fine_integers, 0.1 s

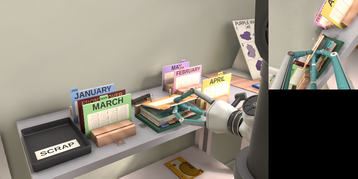R 412 -190 846, 99 2 -13, -13 1 -99, 0, tips 0 -7 199, 5 4 198, -3 4 199. Base. Camera -93 255 1144, 81 -47 -35, -51 -86 -2
41154,-19038,84619,-13054,12941,-11171,0,0,-688,19926,473,441,19842,-319,436,19899,0,0,0

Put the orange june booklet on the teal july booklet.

41181,-18972,84182,-13280,13099,-11072,2238,0,1326,19121,-1682,-949,18749,1754,-1066,18707,-1,-4,0
